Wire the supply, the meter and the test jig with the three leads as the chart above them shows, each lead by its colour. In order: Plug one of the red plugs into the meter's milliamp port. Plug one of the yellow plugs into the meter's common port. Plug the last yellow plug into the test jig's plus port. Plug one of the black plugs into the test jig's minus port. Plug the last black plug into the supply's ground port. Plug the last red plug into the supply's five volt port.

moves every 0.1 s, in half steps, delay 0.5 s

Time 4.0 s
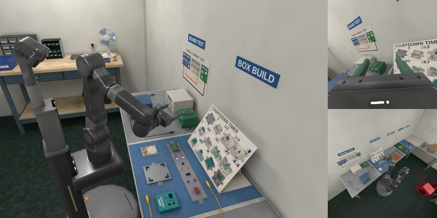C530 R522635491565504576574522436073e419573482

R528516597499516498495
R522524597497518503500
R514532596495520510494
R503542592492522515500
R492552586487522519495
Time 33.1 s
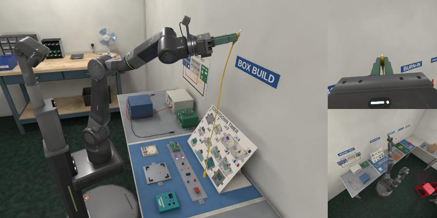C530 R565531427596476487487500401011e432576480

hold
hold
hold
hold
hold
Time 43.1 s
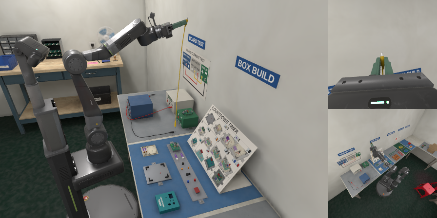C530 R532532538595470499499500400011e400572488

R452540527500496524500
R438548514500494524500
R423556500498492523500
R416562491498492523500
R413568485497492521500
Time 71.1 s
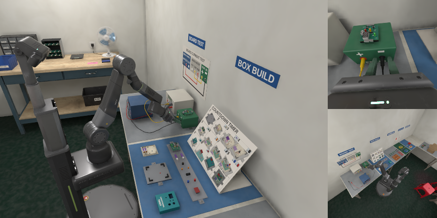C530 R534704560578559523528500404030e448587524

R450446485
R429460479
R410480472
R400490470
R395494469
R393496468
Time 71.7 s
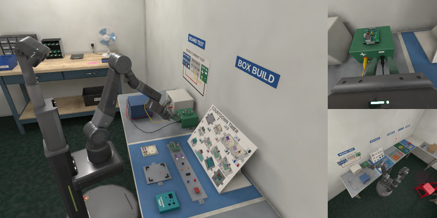C530 R528696559578559523528500404030e438581516

R395496466
R396496468
R396496468
R396496468
R395496469
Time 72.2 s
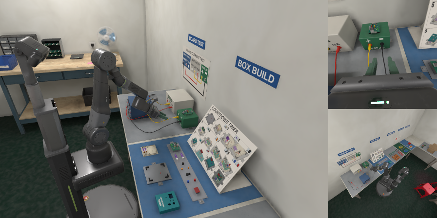C530 R503692551578559523529500404030e420574506

R393496473500492500500
R394496480503480500500
R392496497504464499500
R392498521503454497500
R402500552496454498500
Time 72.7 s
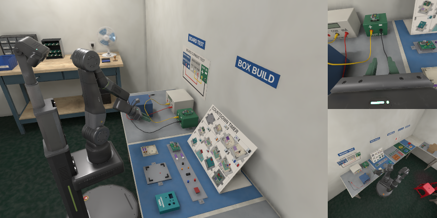C530 R475690543578558523528500404030e404572490

R417502576490460498500
R437504596487474498500
R453504606486486496500
R463506608486494496500
R468504607490498495500
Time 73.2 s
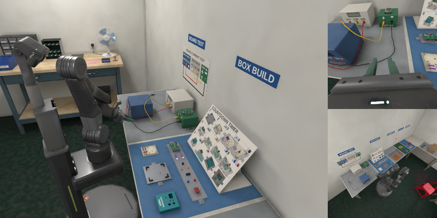C530 R444689544568556546556500417030e404574469

R469502605493502495500
R471502604496502495500
R471502604497504497500
R469502603499504498500
R469502603502506499500
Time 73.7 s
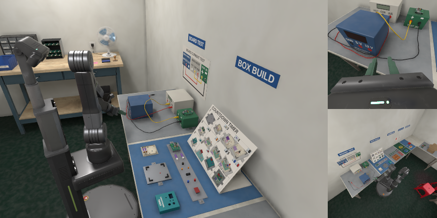C530 R431690571564560548566488426030e403572498

R471502601502506499500
R469502603502506499500
R469502603503506500500
R471502601504506502500
R472502603504506502500
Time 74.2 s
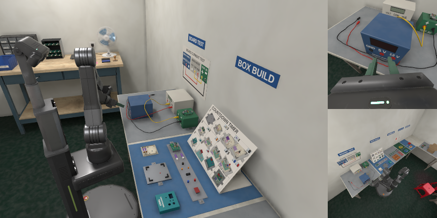C530 R423691597568559543563484424030e398578524

R472502603504508502500
R471502601505508503500
R471502601508508503500
R475500603508508503500
R492502604507510505500
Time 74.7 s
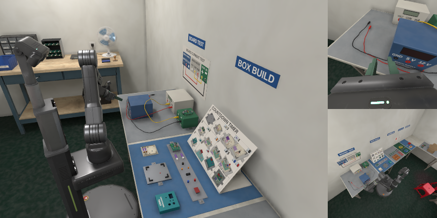C530 R415692625571558540558485420030e393587544

R513504602508512506500
R544506589510514505500
R571504574511516504500
R592502555508514503500
R602504539506510500500
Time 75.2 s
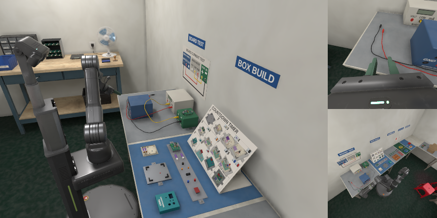C530 R408693653572559537551491414030e389601563

R605504531503506500500
R604504529
R606502528
R606504528
R604502529
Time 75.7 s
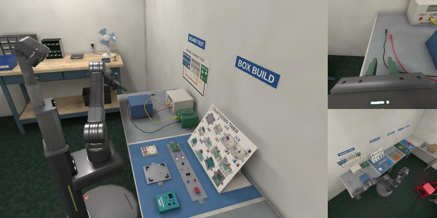C530 R427695675575559530538499407030e398614576

R601504529
R592514524
R577524519
R550526512
R526524506
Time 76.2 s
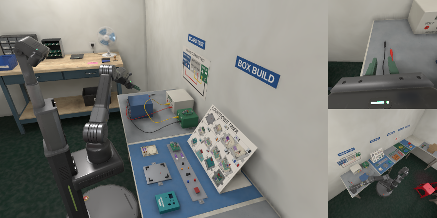C530 R453696682575559529537499407030e413621580

R508514501
R503504497
hold
hold
hold
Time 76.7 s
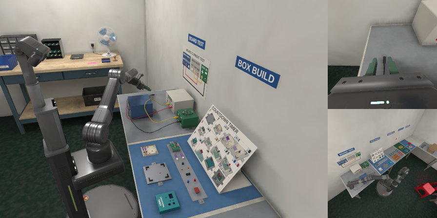C530 R473702688575559529537499407030e423630584

hold
hold
R499496496
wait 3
R506508498
R514522498502498499500
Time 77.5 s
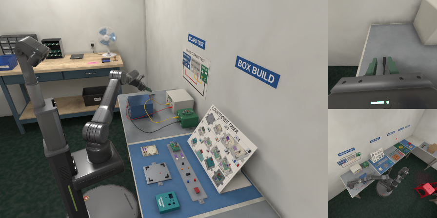C530 R474703688575559530537500407030e423630584

R518532500
R518536500
R516530500
R511522501
R504510499
hold
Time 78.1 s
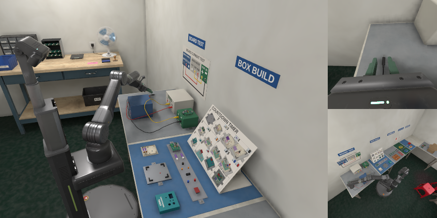C530 R477709688575559531538500407030e424632585

R500496497
R500498497500500500470
R500498497
hold
hold
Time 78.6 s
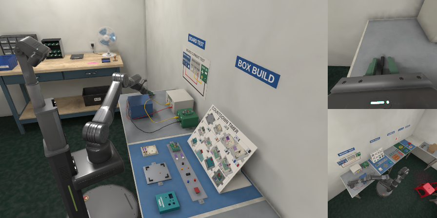C530 R479713689575558531538500407030e426636587

hold
hold
hold
hold
R497478497
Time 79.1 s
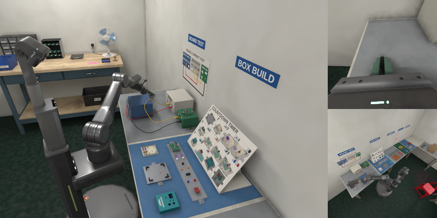C530 R479713689575559531538500407010e426636587

R493458495
R479440491
R463436487
R438448480
R416470472
R403484470
R398490466
R396492465
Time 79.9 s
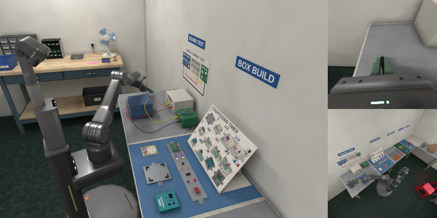C530 R475702688575559531538500408010e423628584

R396492465
R396494468
R398494466
R398494466498496501500
R399492462498494501500
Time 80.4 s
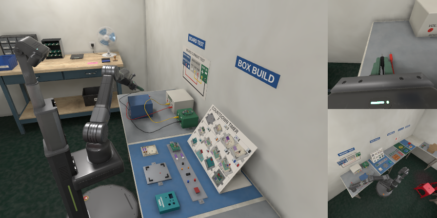C530 R450698680575558531538500408010e410618579

R406494452497492500500
R417494440497490500500
R438496421
R460496408498498501500
R485498402498502501500
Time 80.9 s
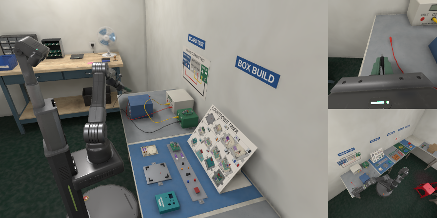C530 R422697671574559532540499408010e396612574

R504498400501506502500
R516500399503510500500
R521500398504510502500
R523500401504510502500
R523500401504510502500
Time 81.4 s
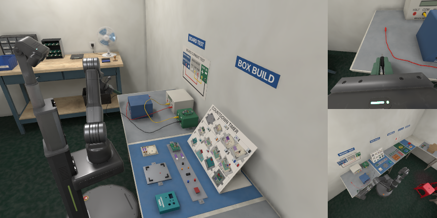C530 R407696648573559535544498410010e389600561

R523502404503510500500
R524506408503510500500
R530520430500510500500
R532534454496510498500
R529536478493508498500
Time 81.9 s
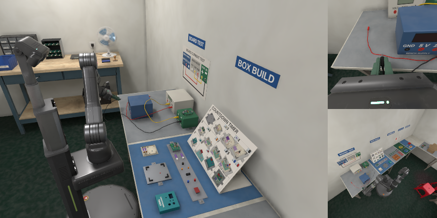C530 R412696621575559531537503407010e390589548

R520530493496506498500
R513516500
hold
hold
hold
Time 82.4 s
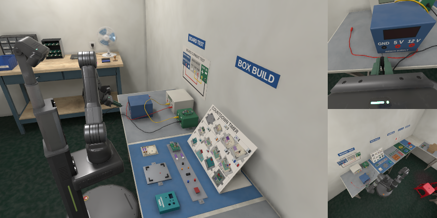C530 R419702608577558524530501404010e392588546

hold
hold
hold
R500500500
hold
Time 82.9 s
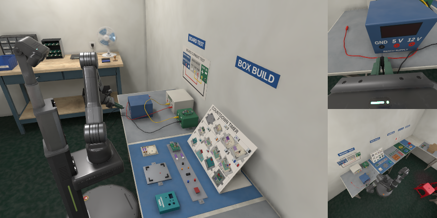C530 R420704608578558523528500404010e392589548

R502500499
hold
R502498499
hold
hold
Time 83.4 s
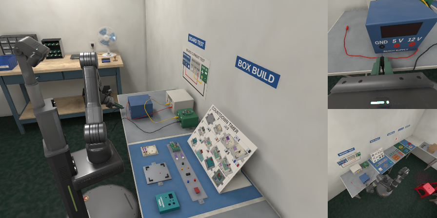C530 R420704608578558523528500404010e392590548

hold
hold
hold
R514498501498500501500
R528498505
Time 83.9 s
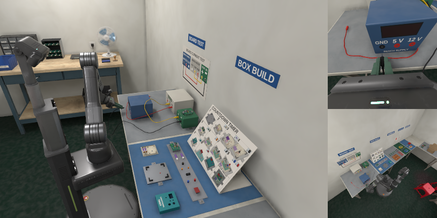C530 R420704608578558523528500404010e392589548

R534498505
R529498507
R522498505
R518498503
R518498503
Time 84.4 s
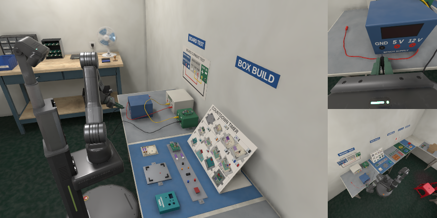C530 R423704609578559523528500404010e394589548

R521498506
R522498505
R524496506
R524498506
hold
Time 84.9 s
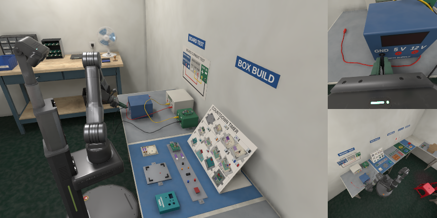C530 R429704610577559523528500404010e397589548

hold
hold
hold
hold
R517498504
